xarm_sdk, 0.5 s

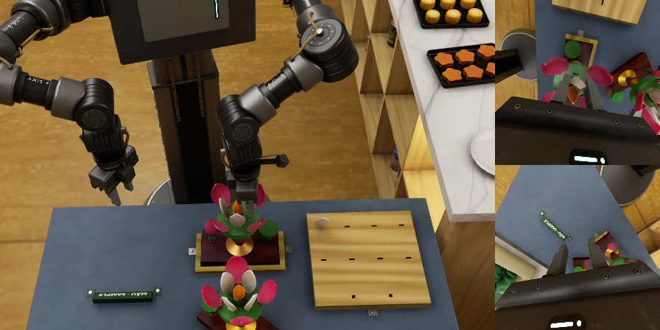R 452 -232 265, 0 1 -100, -72 69 1, 38. L 512 61 197, 3 8 -100, 96 -28 1, 28. Base. Camera 1326 -139 1382, -61 14 -78, 25 97 -2
right.set_servo_cartesian([452.1, -232.2, 264.5, 179.7, 0.2, -134.0])
right.set_gripper_position(292)
left.set_servo_cartesian([512.0, 61.3, 197.1, 179.5, -5.0, 73.6])
left.set_gripper_position(215)
base.move(0.0, 0.0, 0.0)

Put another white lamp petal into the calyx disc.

right.set_servo_cartesian([452.0, -232.4, 264.4, 179.6, 0.2, -134.0])
left.set_servo_cartesian([511.0, 60.8, 191.6, 179.6, -5.0, 73.6])
left.set_gripper_position(186)
